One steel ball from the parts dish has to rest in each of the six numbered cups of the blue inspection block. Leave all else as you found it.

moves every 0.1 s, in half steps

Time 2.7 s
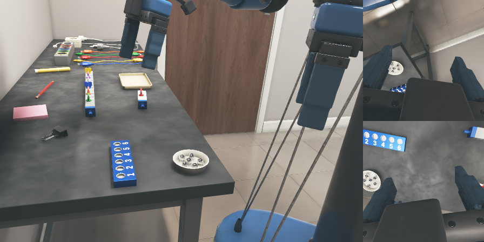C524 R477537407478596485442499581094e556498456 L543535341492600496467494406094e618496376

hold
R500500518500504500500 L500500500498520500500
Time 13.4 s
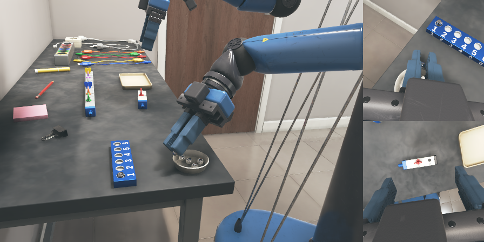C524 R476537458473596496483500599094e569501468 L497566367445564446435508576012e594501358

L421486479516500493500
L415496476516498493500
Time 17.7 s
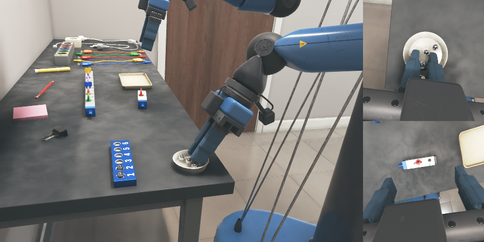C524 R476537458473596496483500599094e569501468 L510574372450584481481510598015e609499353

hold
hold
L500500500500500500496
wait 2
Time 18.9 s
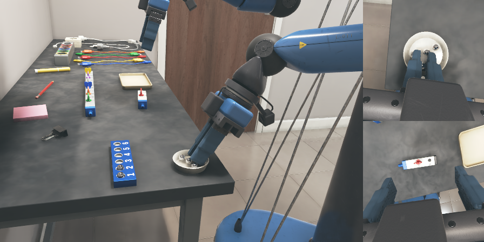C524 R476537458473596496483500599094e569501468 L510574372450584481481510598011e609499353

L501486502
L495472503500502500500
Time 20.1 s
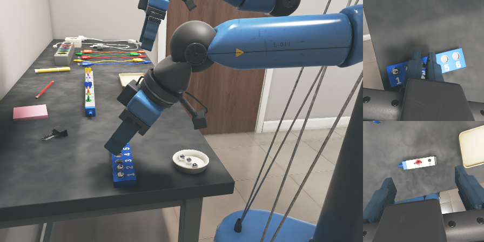C524 R476537458473596496483500599094e569501468 L472567368443581509516500599011e583502362

hold
hold
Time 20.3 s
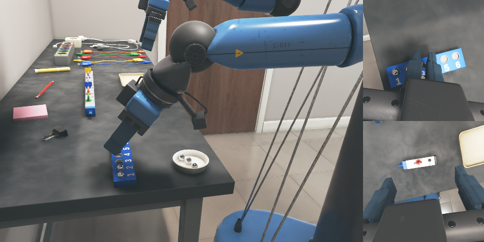C524 R476537458473596496483500599094e569501468 L472567368443581510516500599011e583502362

hold
hold
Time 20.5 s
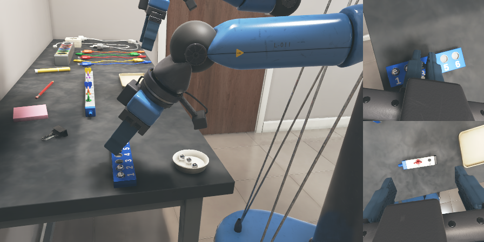C524 R476537458473596496483500599094e569501468 L472567368443581509516500599011e584502362

L500512500
L500524498
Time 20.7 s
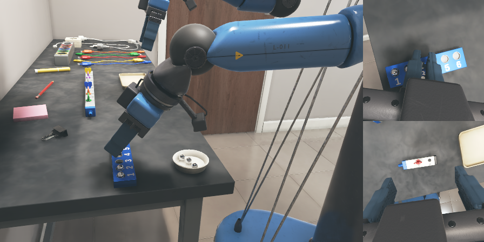C524 R476537458473596496483500599094e569501468 L472569368443581509516500599011e583502362

L500522498
L500514500500500500504
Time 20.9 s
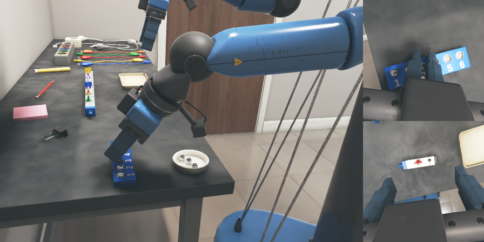C524 R476537458473596496483500599094e569501468 L472571368442581509516500599011e583502362

hold
L502502500
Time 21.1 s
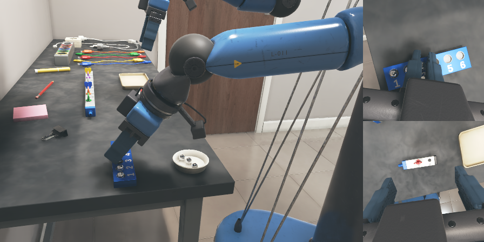C524 R476537458473596496483500599094e569501468 L472572368443581509516500599011e582501362

hold
hold
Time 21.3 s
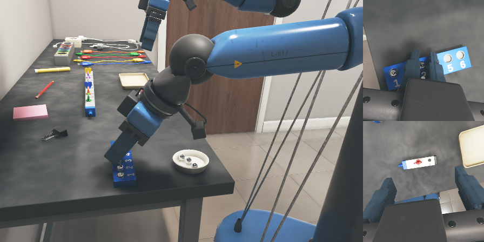C524 R476537458473596496483500599094e569501468 L472572368443581509516500599015e582501362

L500500500
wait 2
L500488500
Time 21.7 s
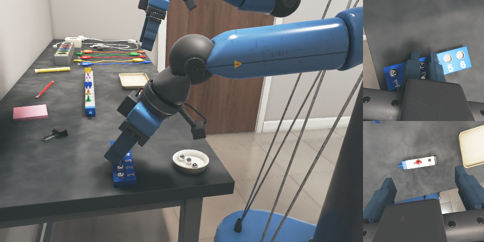C524 R476537458473596496483500599094e569501468 L472572368443581509516500599015e582501362

L504478501
L526472504500504500500
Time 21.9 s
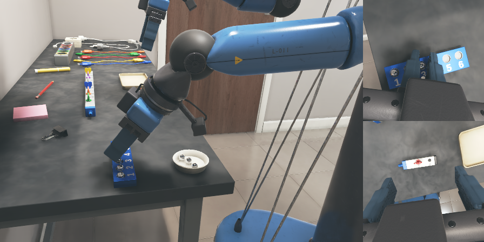C524 R476537458473596496483500599094e569501468 L472570368443581509516500599015e583502362

L549470509500508498500
L573478513502512499500
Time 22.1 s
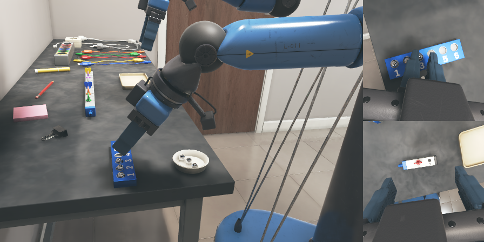C524 R476537458473596496483500599094e568501468 L477566369443582511519500598015e589502362

L587488516502514500500
L594498518502512499500
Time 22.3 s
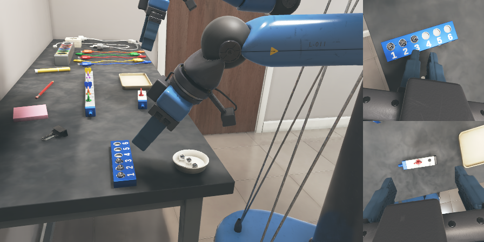C524 R476537458473596496483500599094e568501468 L487565370444582515524499597015e598501362

L590504517502512499500
L575508513502512499500
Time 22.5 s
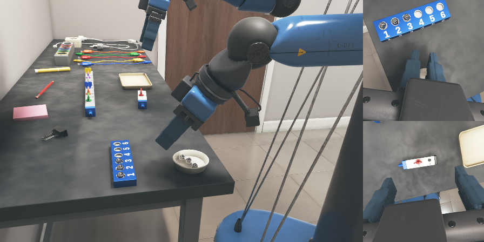C524 R476537458473596496483500599094e569501468 L497565372445582518528498596015e607500362

L555510511502510500500
L529506507502506500500
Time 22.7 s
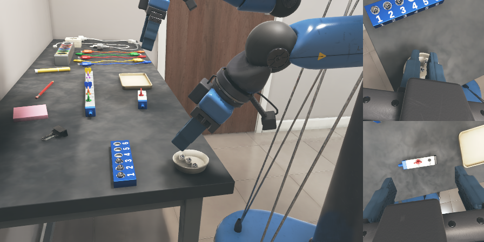C524 R476537458473596496483500599094e569501468 L503566373446582520532497595015e612498362

hold
hold
